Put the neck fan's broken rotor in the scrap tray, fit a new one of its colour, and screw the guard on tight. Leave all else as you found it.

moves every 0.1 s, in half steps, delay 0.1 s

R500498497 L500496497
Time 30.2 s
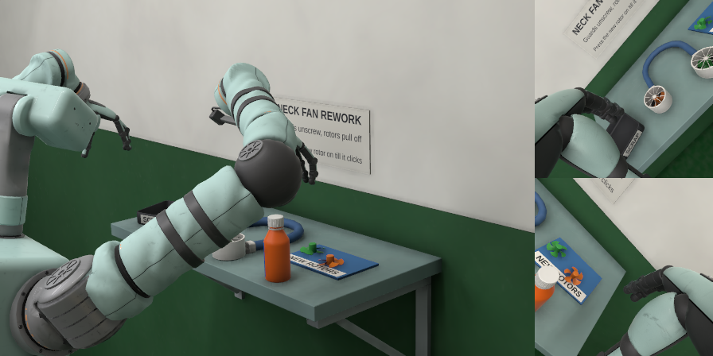C514 R506591606500600500579500561081t513490603i518589604m503590605e498565519 L413587680500600500421500438080t513510603i518411604m503410605e333585671

L500498497
hold
R500498497e502498501 Le498494499
Re500494503
R498498496e500492500 L498498496e492486497
Re500492500 Le492486497
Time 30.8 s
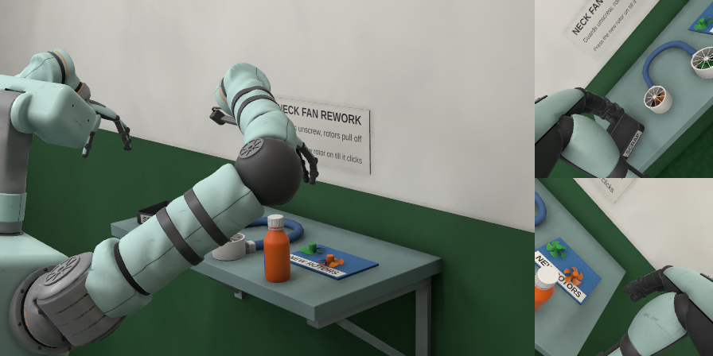C514 R506590607500600500579500561081t513490603i518589604m503590605e498564519 L413587680500600500421500438080t513510603i518411604m503410605e332584670

Re500490500 Le492482497
Re500488500 Le491480496
Re498486499 Le489476495
R500500497e498484499 L500500497e489474495
R500500497e498482499 Le489472495
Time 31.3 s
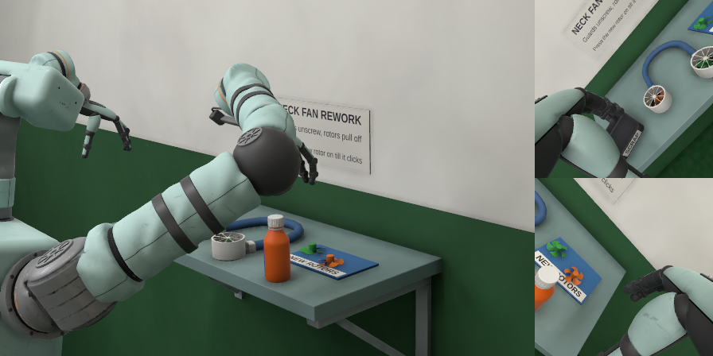C514 R506591606500600500579500561081t513490603i518589604m503590605e497560518 L413588680500600500421500438080t513510603i518411604m503410605e328578668

Re498482499 Le489470495
Re500482500 Le491472496
Re498480499 Le491470496
Re498480499 Le492472497
Re498482499 Le494474498
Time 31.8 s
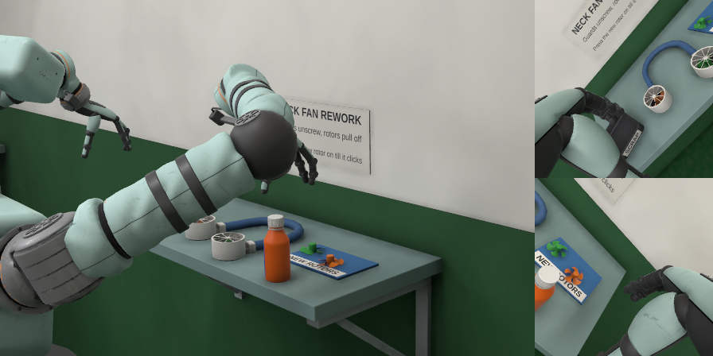C514 R506591606500600500579500561081t513490603i518589604m503590605e497554517 L413588680500600500421500438080t513510603i518411604m503410605e324569666

Re498482499 Le496476499
Re500482500 Le497478500
Re498480499 Le494476501
Re497478500 Le496474499
Re499482502 Le497478500
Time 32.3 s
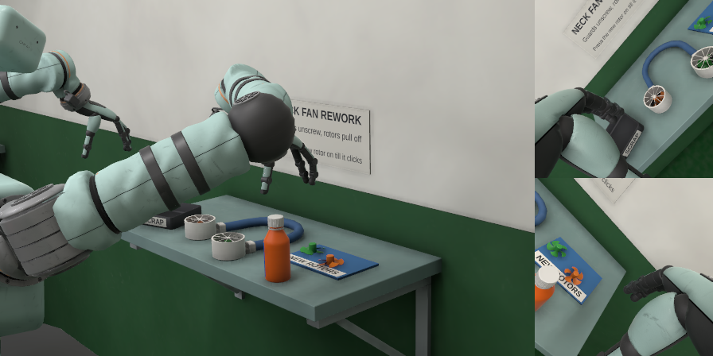C514 R506591607500600500579500561081t513490603i518589604m503590605e496548517 L413588680500600500421500438080t513510603i518411604m503410605e322561665

Re499484502 Le499480502
Re499482502 Le499480502
Re499482502 Le499482502
Re499482502 Le499482502
R499498494e499484502 L498496496e499482502
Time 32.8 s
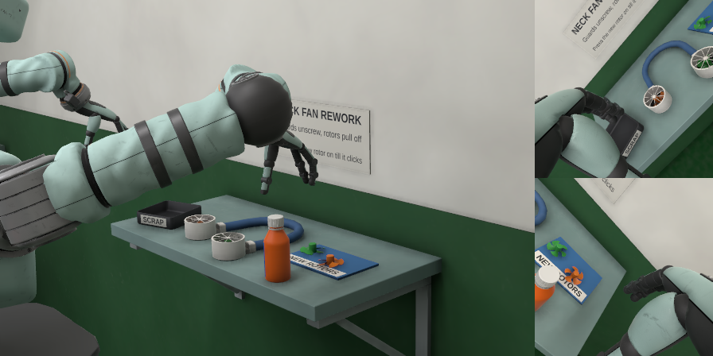C514 R506591607500600500579500561081t513490603i518589604m503590605e495542517 L413588680500600500421500438080t513510603i518411604m503410605e320554665

Re499484502 Le499482502
R500496497e499484504 Le500484503
Re499482504 Le500482503
Re499480504 Le500478503
Re499480504 Le502478501
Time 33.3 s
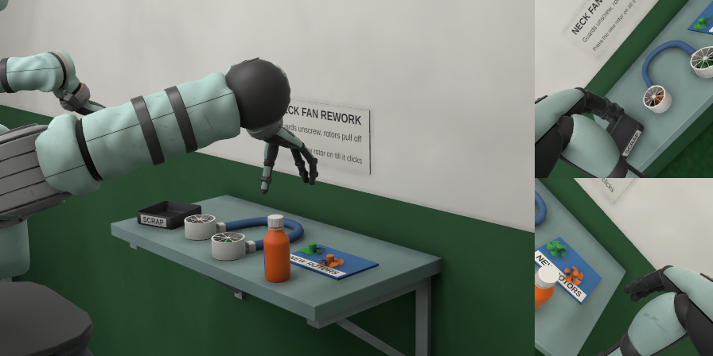C514 R506591606500600500579500561081t513490603i518589604m503590605e495537517 L413588680500600500421500438080t513510603i518411604m503410605e320549665

Re499480504 Le502480501
Re499484504 L500496497e502482501
Re499486504 Le502486501
Re499488504 Le502490501
Re499490504 L500494497e502490501
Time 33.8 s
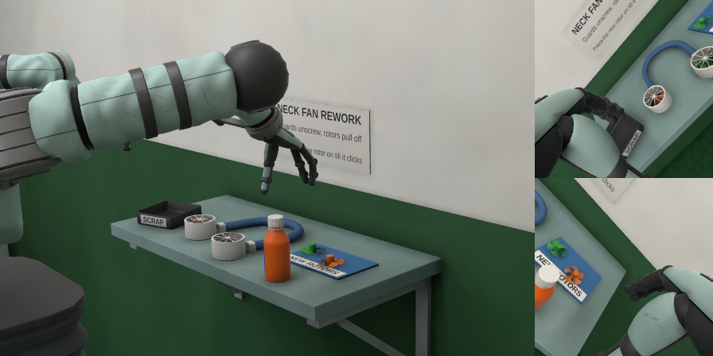C514 R506591606500600500579500561081t513490603i518589604m503590605e495531519 L413588680500600500421500438080t513510603i518411604m503410605e319542665

R498496496e500492500 Le502490501
Re500492500 Le502492501
hold
Re499494504 Le503498502
hold
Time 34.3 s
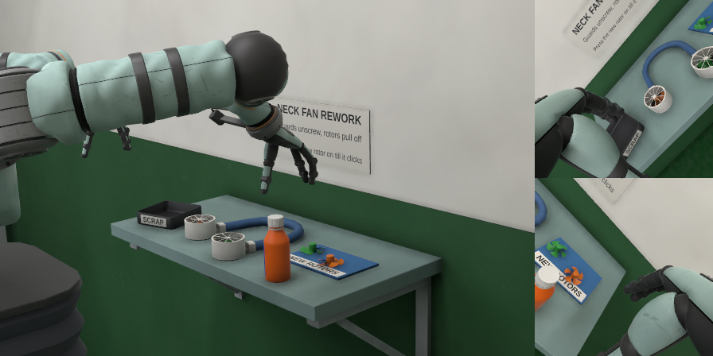C514 R506591606500600500579500562081t513490603i518589604m503590605e495529519 L413587680500600500421500438080t513510603i518411604m503410605e319540665

R500492497
Re500500500 Le502498501
hold
hold
hold
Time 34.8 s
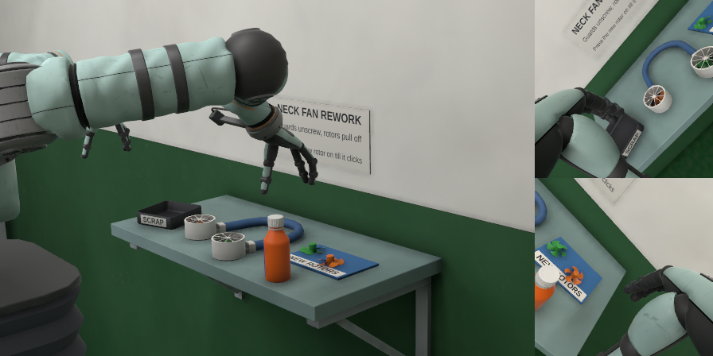C514 R506591606500600500579500561081t513490603i518589604m503590605e494528519 L413588680500600500421500438080t513510603i518411604m503410605e319539665

R500496497
R497498498500500503500
R490502500504502508500
R482504502506504516500e501506498
R471508504507506525500e501508498
R461512507511510532500e501510498
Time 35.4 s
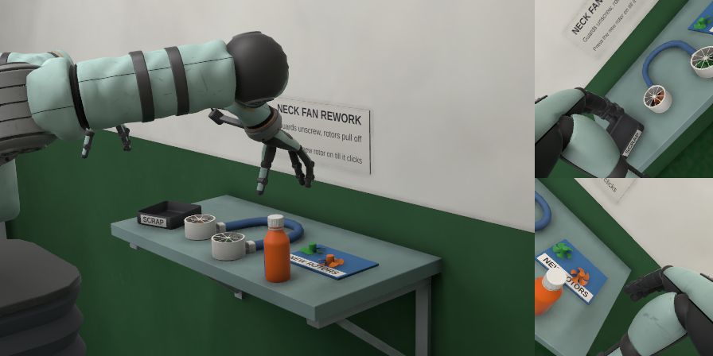C514 R503592607493600502580504560081t513490603i518589604m503590605e495529519 L413588680500600500421500438080t513510603i518411604m503410605e319539665

R453512511515514542500e501516498
R445506515516516550500e505520496
R437502520519520557500e502524497
R435492523521524564500e502526497
R434482527523530572500e502530490
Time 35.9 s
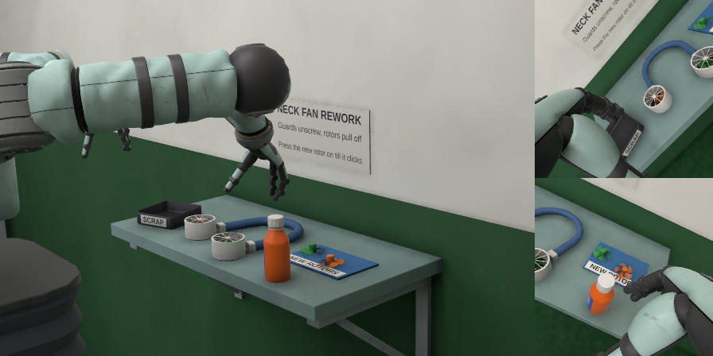C514 R488594612455587519580531551081t513490603i518589604m503590605e495534518 L413588680500600500421500438080t513510603i518411604m503410605e319539665

R439470531524536580500e502534494
R449454535524540588500e501530491
R463444535522544594500e500536493
R482434536520550597500e500538490
R502428536518552600500e499538492
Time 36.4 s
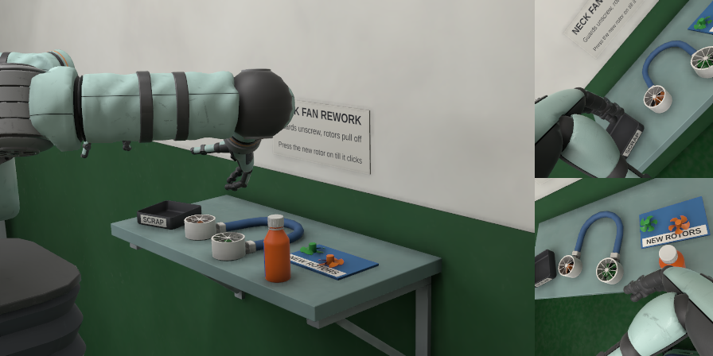C514 R472584623421527555553576538081t513490603i518589604m503590605e495542516 L413588680500600500421500438080t513510603i518411604m503410605e319539665

R521426532517552602500e499532492
R539428528512552601500e498526489
R554436521509550599500e499518492
R563446515506550597500e499514494
R568460508502548594500e499512494
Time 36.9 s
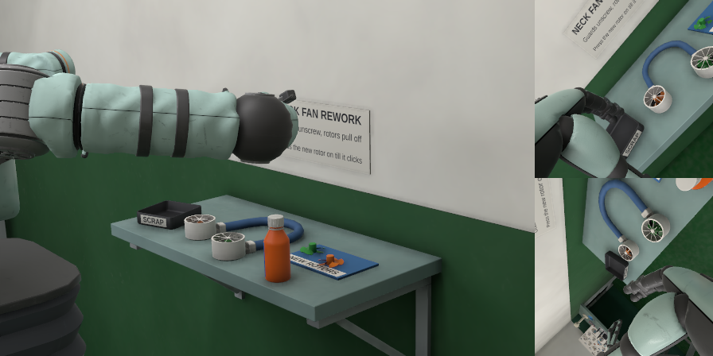C514 R481563633467460585486591538081t513490603i518589604m503590605e495548514 L413588680500600500421500438080t513510603i518411604m503410605e319539665

R568478504499546592500e499508502
R566494500493544590500
R561512494487540591500
R550526488485538592500
R537538482481536589500e500504500
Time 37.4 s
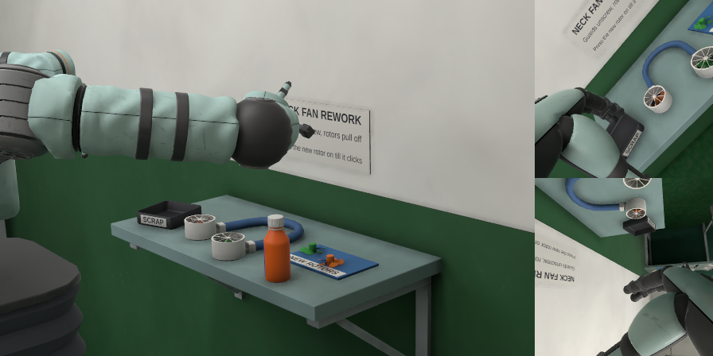C514 R504561635548474584433552553081t513490603i518589604m503590605e495549513 L413588680500600500421500438080t513510603i518411604m503410605e319539665

R525548478476534586500e499508502
R512556472473530584500e500504500
R505560465471530580500e500504497
R498566457464528575500e500506497
R492564448461526573500e499506494
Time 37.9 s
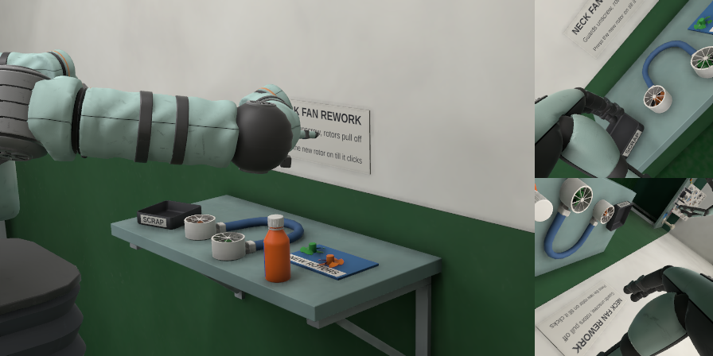C514 R510577628567535566427513567081t513490603i518589604m503590605e495551512 L413588680500600500421500438080t513510603i518411604m503410605e319539665

R485562438459522566500e500508490
R481554433458518561500e499512492
R478548431458514556500e499514492
R474534433462508551500e499512492
R474524436465504544500e497512493
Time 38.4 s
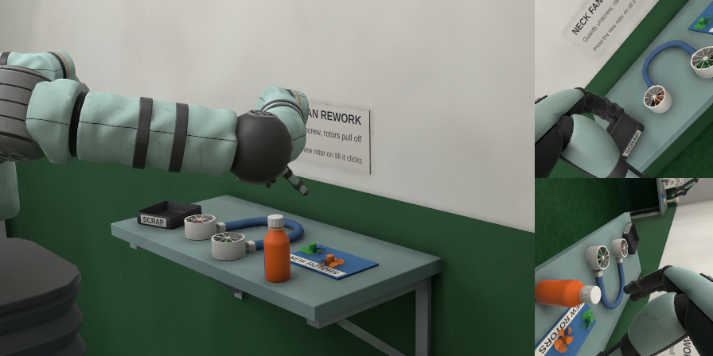C514 R505595611537588529439500579081t513490603i518589604m503590605e495554509 L413588680500600500421500438080t513510603i518411604m503410605e319539665

R476514444470500535500e497510493
R479506453477500530500e498510496
R481502460483498525500e498510496
R486500468487498518500e500506497
R490500479491498513500e498504499
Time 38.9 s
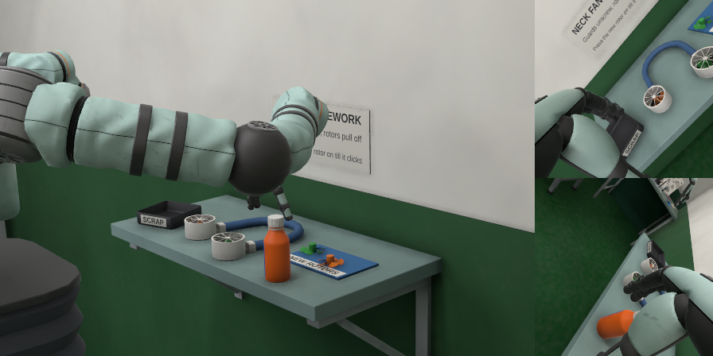C514 R497600596506600505439500579081t513490603i518589604m503590605e494557506 L413588680500600500421500438080t513510603i518411604m503410605e319539665

R495498487e500500503
R497496493498500503500e499502502
Re499502504
hold
hold
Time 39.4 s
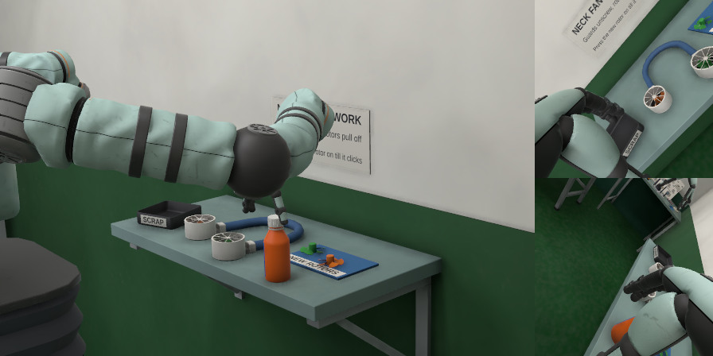C514 R496600593499600500439500579081t513490603i518589604m503590605e494557506 L413588680500600500421500438080t513510603i518411604m503410605e319539665

hold
hold
R498494496
hold
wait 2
B501502500
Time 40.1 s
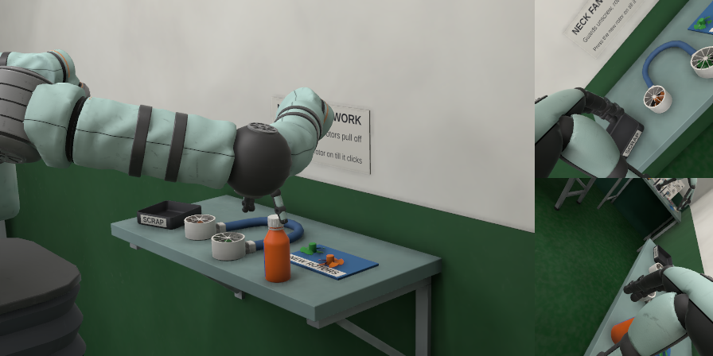C514 R496600593499600500439500579081t513490603i518589604m503590605e494557506 L413588680500600500421500438080t513510603i518411604m503410605e319539665

B504507498
B508514495
B513522493
B517530491
B521537489
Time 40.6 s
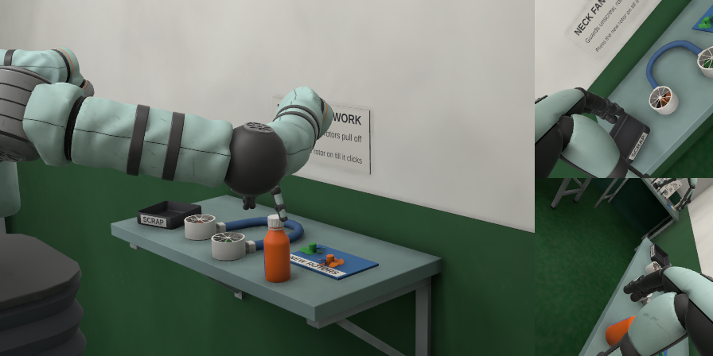C514 R496600598499600501440499580081t513490603i518589604m503590605e493557511 L414587686500600500420500440080t513510603i518411604m503410605e320539672

B525544487
B528549486
B530552485
B532555484
B534558483
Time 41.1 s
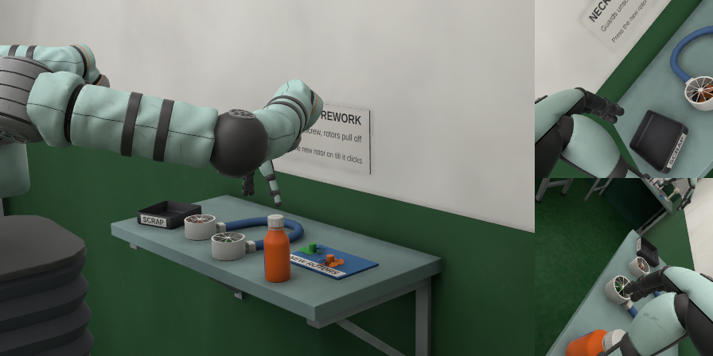C514 R494600623499600500444500583081t513490603i518589604m503590605e488557534 L417588716500600500417500444080t513510603i518411604m503410605e323539703

B534559482
B534558482
B533557483
B532555484
B529552485
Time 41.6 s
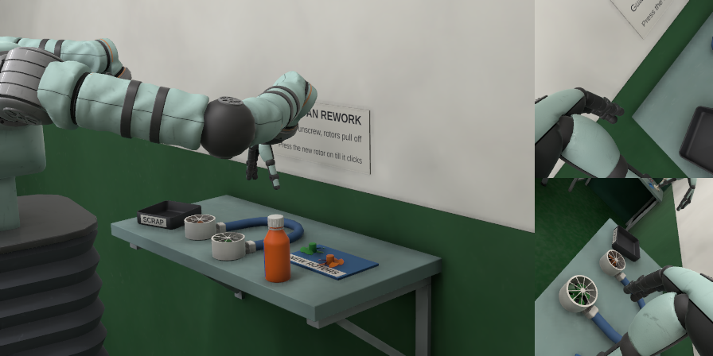C514 R495600653499600500450500587081t513490603i518589604m503590605e482557563 L425588750500600499414500450080t513510603i518411604m503410605e330539744

B527547486
B524542487
B520535489
B516528492
B512521494
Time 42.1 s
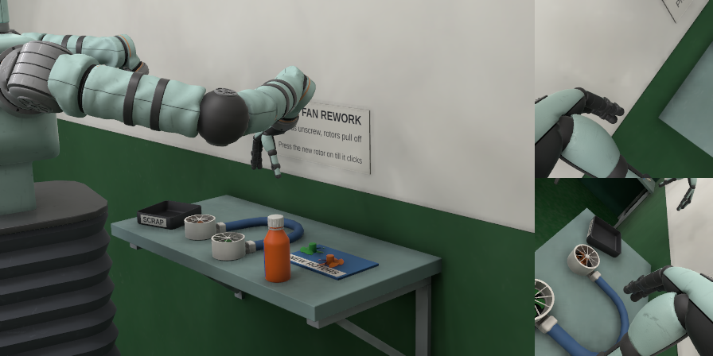C514 R497600674499600500454500589081t513490603i518589604m503590605e479557586 L431588775500600499411500454080t513510603i518411604m503410605e336539774

B508513496
hold
hold
hold
hold
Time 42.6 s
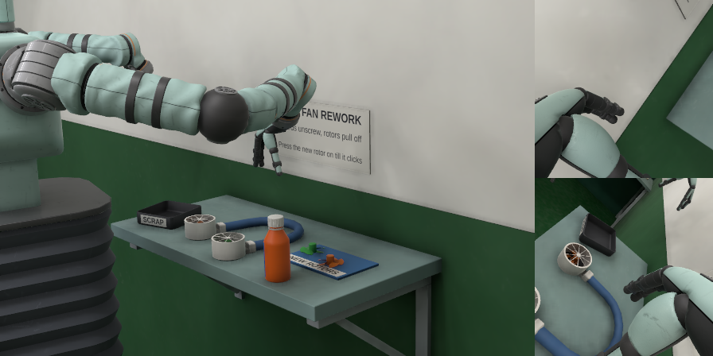C514 R497600677499600500455500589081t513490603i518589604m503590605e479557591 L433587778500600500411500455080t513510603i518411604m503410605e338539782

hold
hold
hold
hold
hold
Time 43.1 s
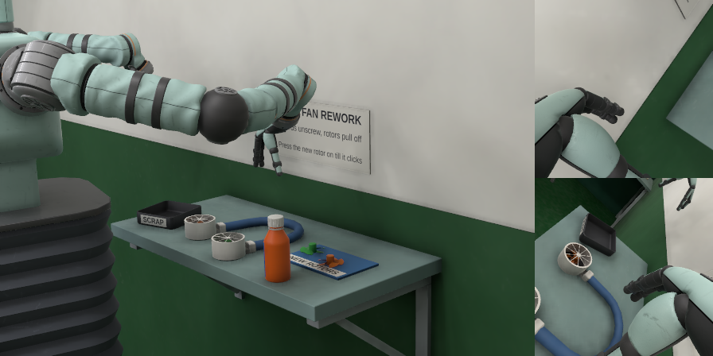C514 R497600678499600500455500589081t513490603i518589604m503590605e479557592 L433588779500600499411500455080t513510603i518411604m503410605e338539782

L497494493
hold
hold
L500498500i501500500m501500500
Li502500500
